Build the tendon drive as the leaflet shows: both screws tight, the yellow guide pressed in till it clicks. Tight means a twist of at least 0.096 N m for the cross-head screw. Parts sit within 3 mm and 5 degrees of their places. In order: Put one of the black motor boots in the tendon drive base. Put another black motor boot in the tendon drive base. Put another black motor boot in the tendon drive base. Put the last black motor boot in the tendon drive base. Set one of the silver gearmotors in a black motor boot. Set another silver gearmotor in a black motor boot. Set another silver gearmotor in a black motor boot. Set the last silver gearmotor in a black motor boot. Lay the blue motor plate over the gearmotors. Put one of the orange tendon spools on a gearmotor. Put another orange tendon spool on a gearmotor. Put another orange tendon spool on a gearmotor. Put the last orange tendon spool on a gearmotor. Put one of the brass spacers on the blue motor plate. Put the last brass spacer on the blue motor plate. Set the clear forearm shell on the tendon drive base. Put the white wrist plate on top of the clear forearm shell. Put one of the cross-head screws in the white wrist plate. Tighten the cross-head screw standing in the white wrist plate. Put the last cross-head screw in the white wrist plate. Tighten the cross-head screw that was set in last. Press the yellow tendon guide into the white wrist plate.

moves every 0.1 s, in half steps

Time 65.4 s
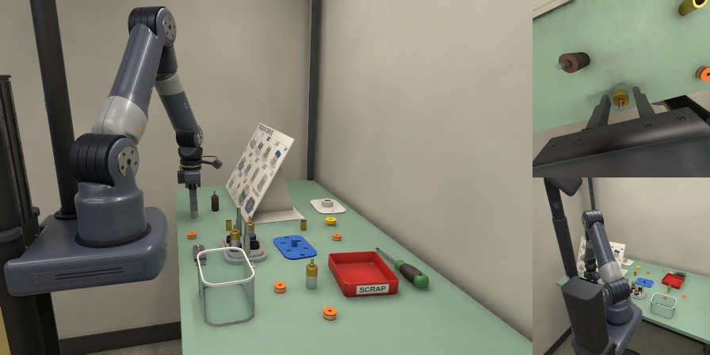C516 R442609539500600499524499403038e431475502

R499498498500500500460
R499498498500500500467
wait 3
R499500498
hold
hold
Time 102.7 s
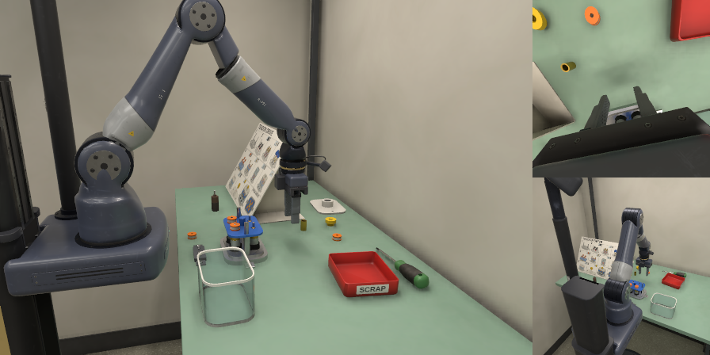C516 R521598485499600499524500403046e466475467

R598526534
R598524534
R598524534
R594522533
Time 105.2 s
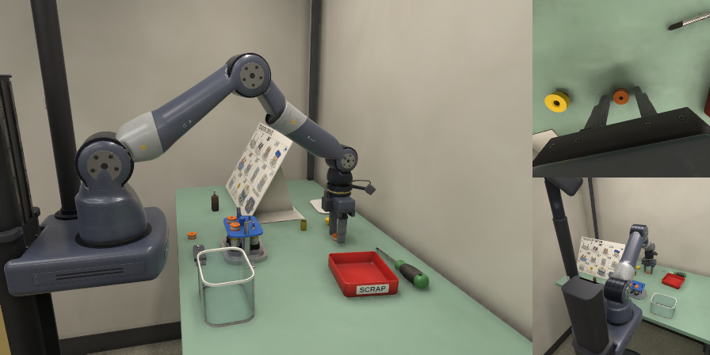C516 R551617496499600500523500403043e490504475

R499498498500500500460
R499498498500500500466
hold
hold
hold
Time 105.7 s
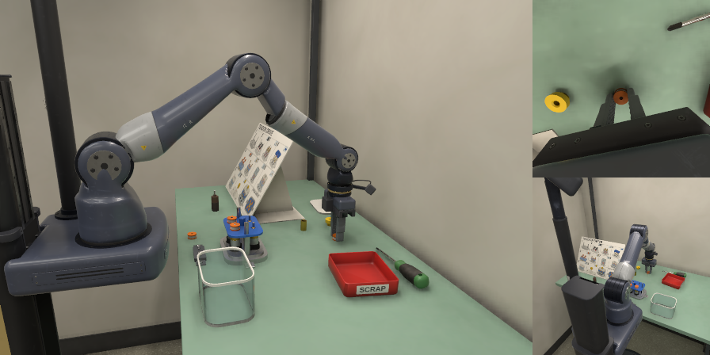C516 R551617496499600500523500403024e490504475

hold
R493468498
R484438494
R456428483
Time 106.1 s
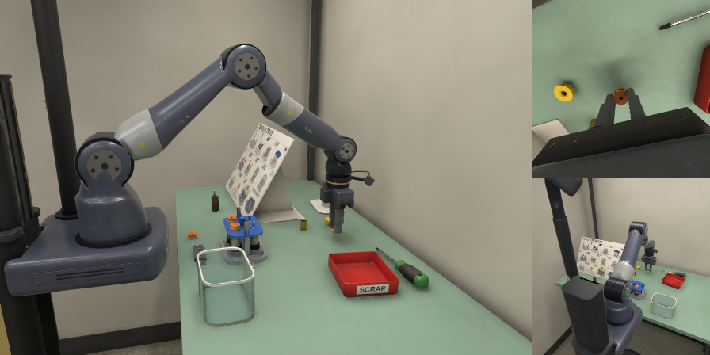C516 R549608495499600500523500403024e487499474

R426440472
R410452464
R401460462
R399464463
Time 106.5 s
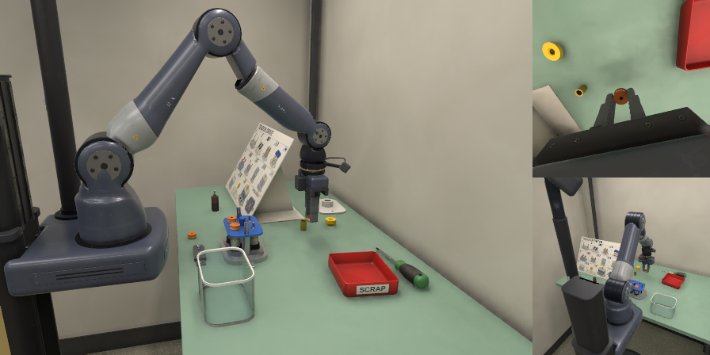C516 R529599488500600500523500403024e474482469

R399464463498498501500
R398464461
R400466460
R400466460
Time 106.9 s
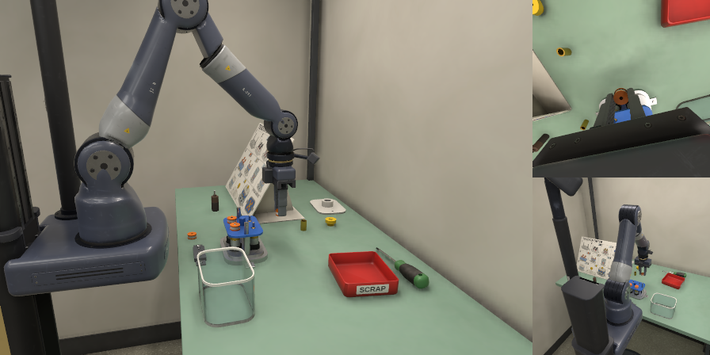C516 R507591480500600500524500403024e458469464

R403466464
R424472471
R447482479
R474492488
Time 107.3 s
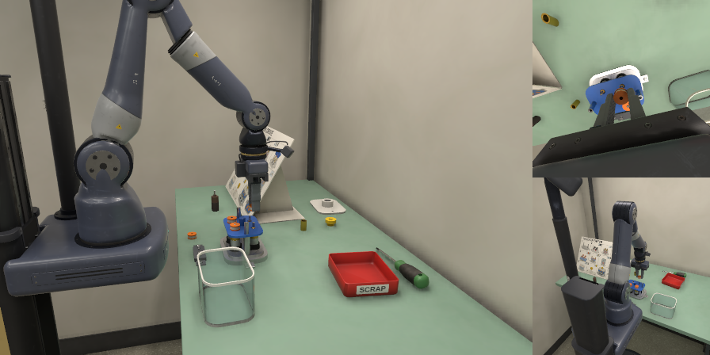C516 R493586475500600500524500403024e443462459

R493496496
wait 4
R500500500
hold
hold
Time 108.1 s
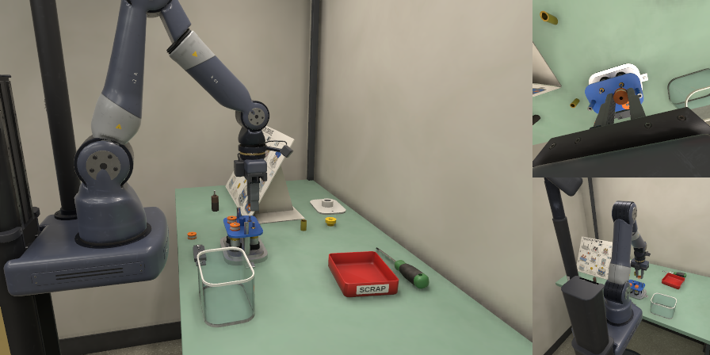C516 R493586475499600499524500403024e442462458

hold
R499522498
R499540498
R500542500
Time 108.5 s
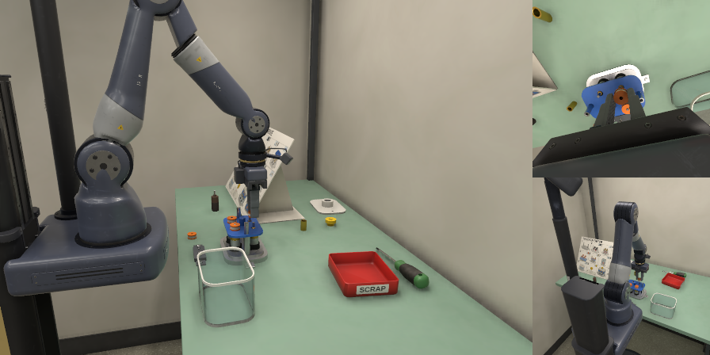C516 R493591475499600499524500403024e446463460

R500532500502500499500
R499524498
R499520498
R500518500
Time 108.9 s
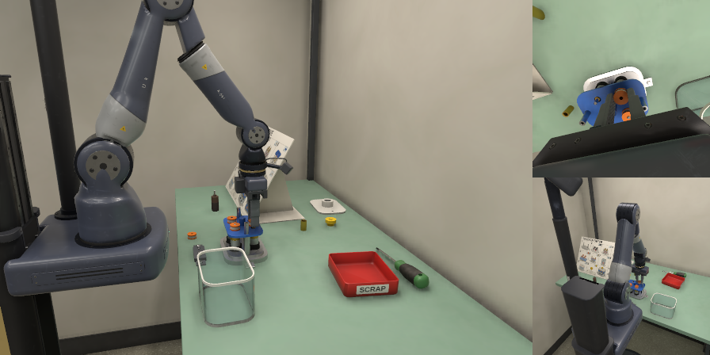C516 R493597475499600500524500403024e451466461

R500516500
R499508498
hold
hold
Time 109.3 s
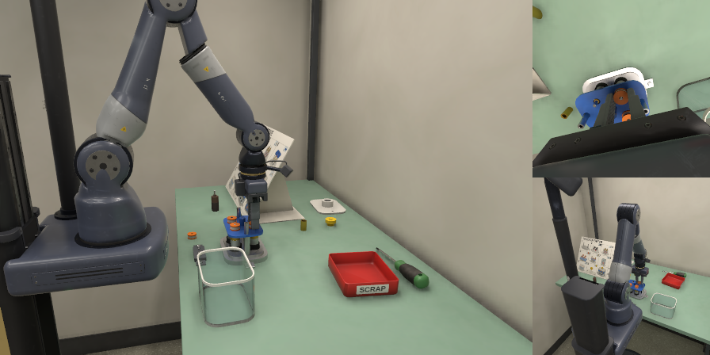C516 R493598475499600500524500403024e453466462

R499504498500500500510
R498504499500500500508
hold
hold
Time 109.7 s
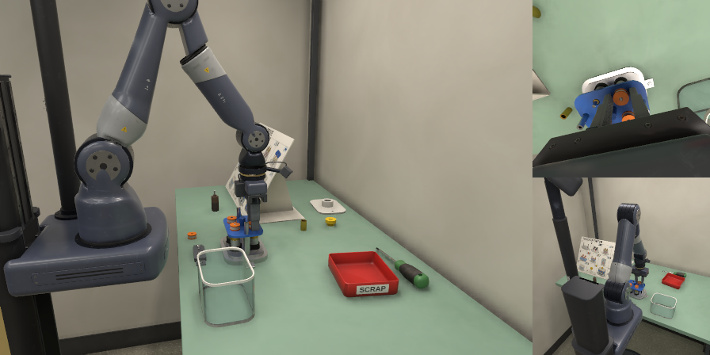C516 R492599475499600500524500403032e453467462

R500494500
R498470501
R491448505
R461452519
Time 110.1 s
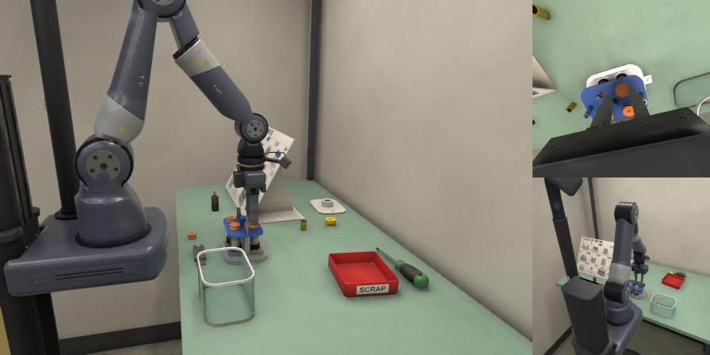C516 R491591476500600500524500403032e447464460

R433472535500500500514
R417494545
R412508549
R410514549
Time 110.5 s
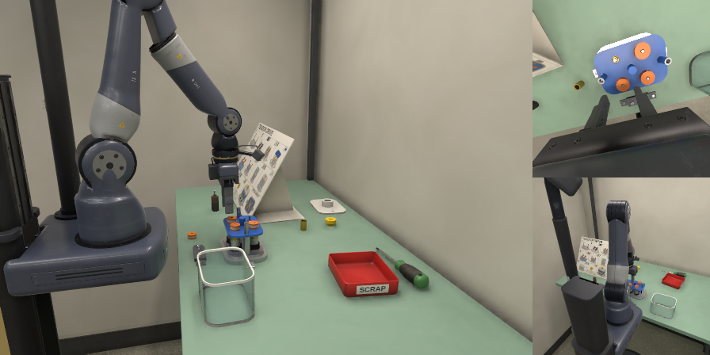C516 R473591485500600499524499403046e436460462

R410516549
R410516549
R410520549
R422540542502502501500
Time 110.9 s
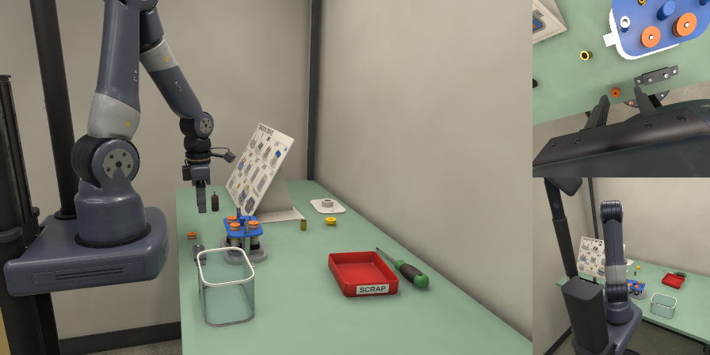C516 R454595496500600499524499403046e430460467

R438558533
R466556519
R486544508
R496526501
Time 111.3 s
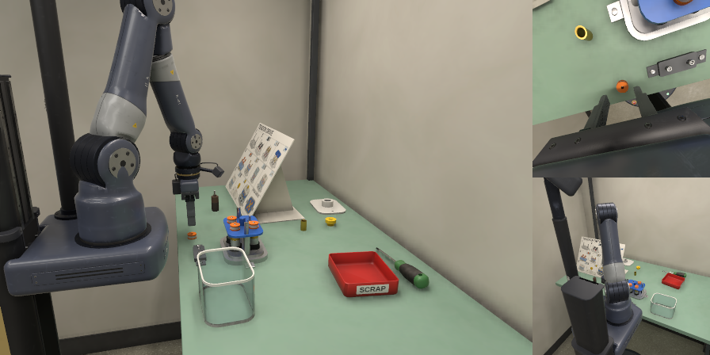C516 R447606499500600500523500403046e435465480

hold
hold
R499500498
R499504498
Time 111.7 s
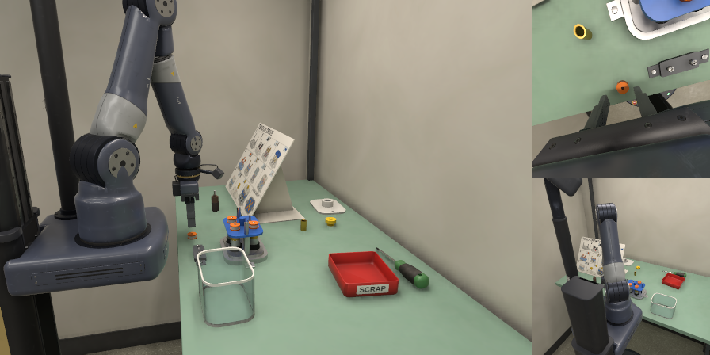C516 R447606499500600500523500403046e436466482

R501526496
R502546493498500501500
R501550496
R499538498
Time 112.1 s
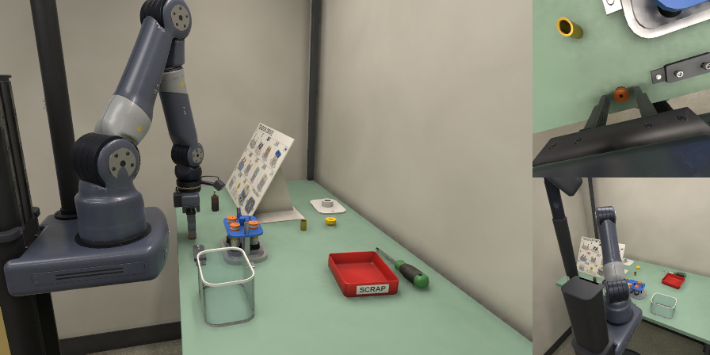C516 R448615499499600499523499403046e442472490

R499520498
hold
hold
R499500498500500500460
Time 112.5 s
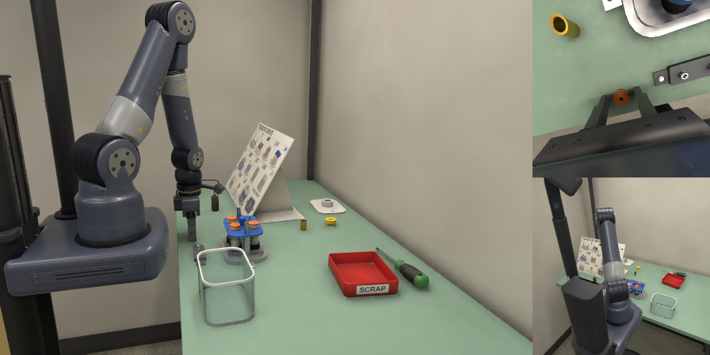C516 R448617499500600499523499403046e444474493

R499500498500500500460
R499500498500500500460
R499498498502500499465
hold
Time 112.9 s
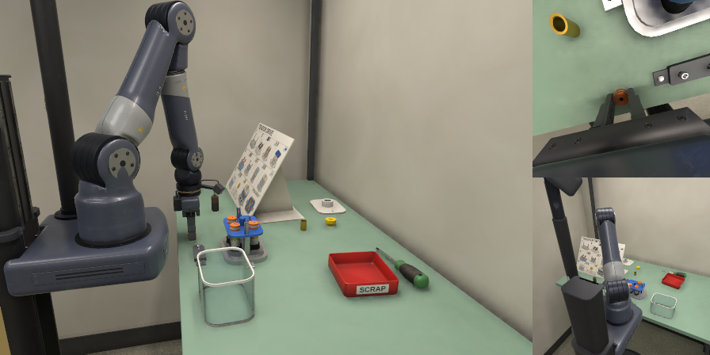C516 R448617499500600500523500403025e444474493

R501500498500500500500
hold
hold
hold
R499472498
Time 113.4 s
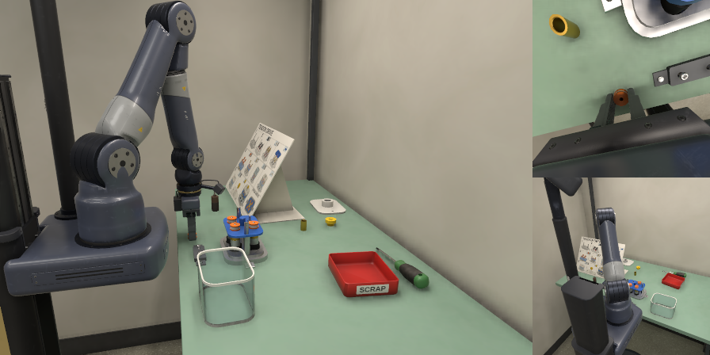C516 R448617499500600499523499403025e444474493

R501442498
R511418495
R526410489
R545414484
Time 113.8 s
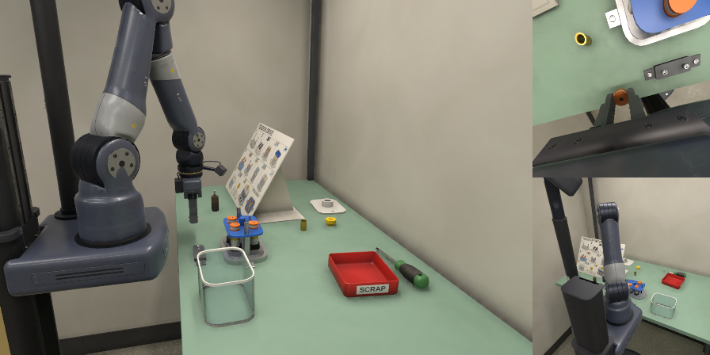C516 R450601498500600500523500403025e434463475

R561426480
R577440477
R588454472
R594468471
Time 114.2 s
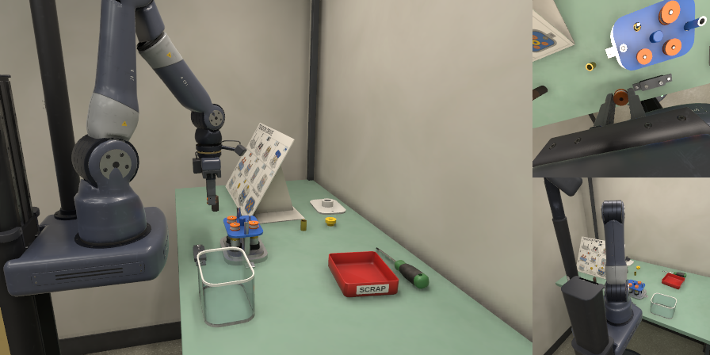C516 R466588493499600500523500403025e430459462

R596474470499498498500
R594480471
R588486472
R561506480
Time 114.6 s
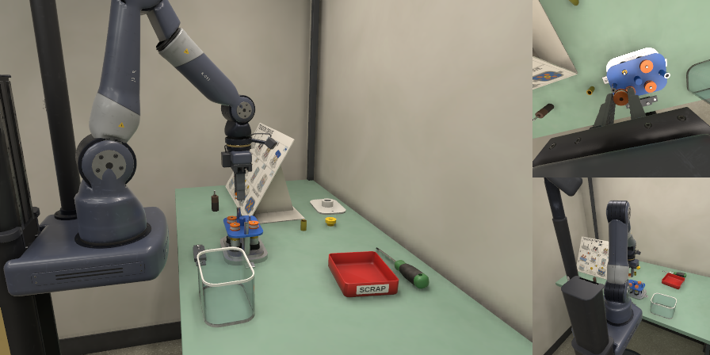C516 R485583487499600500524501403025e437461461

R532522489
R511520495
hold
R499500498
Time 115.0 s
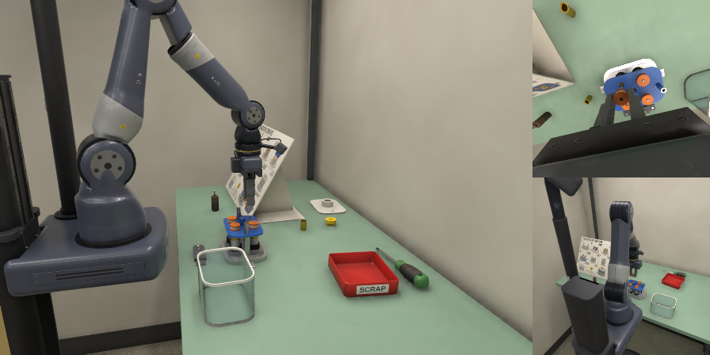C516 R490586486500600500524500403025e442462463

hold
R500504500
R500522500
R499538498
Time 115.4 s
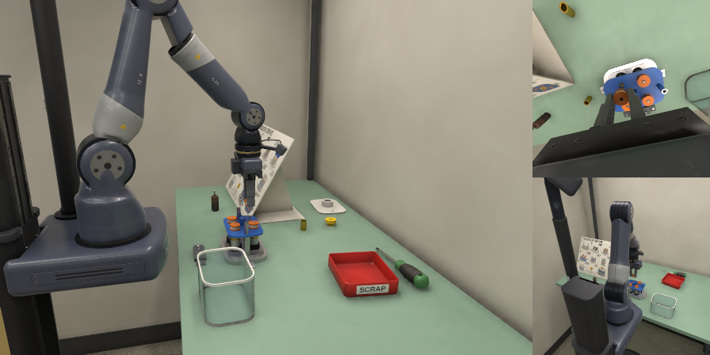C516 R490588486500600500524500403025e443463463

R499540498
R498532499
R498524499
R500518500500500500500
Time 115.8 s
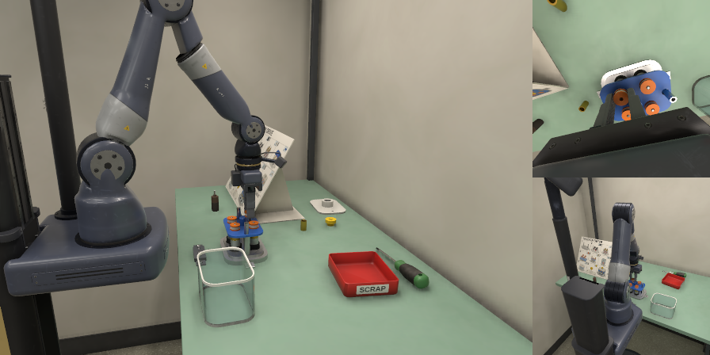C516 R490596486500600500524500403025e449466466

R499518498
R499516498
R499510498
hold
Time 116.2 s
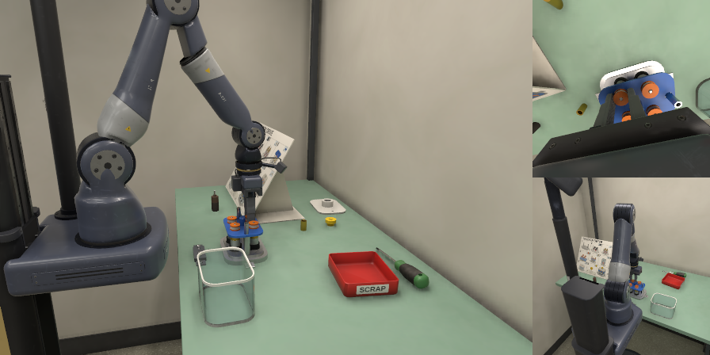C516 R490599486500600500524500403025e452467467

hold
R499502498500500500510
R499502498500500500507
hold
